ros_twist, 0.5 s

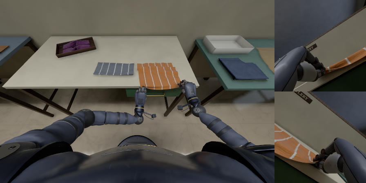R 530 -319 859, 81 10 -58, 57 7 82, 0, tips 14 43 124, 26 47 125, 6 51 126, -10 43 56, -22 42 51. L 505 -53 844, 95 -15 -26, -26 3 -97, 0, tips 14 -42 125, 20 -49 125, 7 -49 127, -10 -40 61, -21 -40 55. Base. Head 0 57. Camera 120 0 1402, 54 0 -84, 0 -100 0

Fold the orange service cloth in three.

right_twist: {linear: {x: 0.000, y: 0.000, z: 0.007}, angular: {x: 0.02, y: 0.02, z: 0.00}}
right_gripper: {position: 0.000}
right_thumb: {thumb_x: 0.000, thumb_y: 0.000, thumb_z: 0.000}
right_index: {index_x: 0.000, index_y: 0.000, index_z: 0.000}
right_middle: {middle_x: 0.000, middle_y: 0.000, middle_z: 0.000}
right_ring: {ring_x: 0.000, ring_y: 0.000, ring_z: 0.000}
right_little: {little_x: 0.000, little_y: 0.000, little_z: 0.000}
left_twist: {linear: {x: 0.006, y: 0.002, z: 0.012}, angular: {x: 0.00, y: 0.12, z: 0.00}}
left_gripper: {position: 0.000}
left_thumb: {thumb_x: 0.000, thumb_y: 0.000, thumb_z: 0.000}
left_index: {index_x: 0.000, index_y: -0.002, index_z: 0.002}
left_middle: {middle_x: 0.000, middle_y: 0.000, middle_z: 0.000}
left_ring: {ring_x: 0.000, ring_y: -0.002, ring_z: -0.004}
left_little: {little_x: -0.002, little_y: -0.001, little_z: -0.006}
cmd_vel: {linear: {x: 0.000, y: 0.000}, angular: {z: 0.000}}
head: {pan: 0.00, tilt: 0.00}
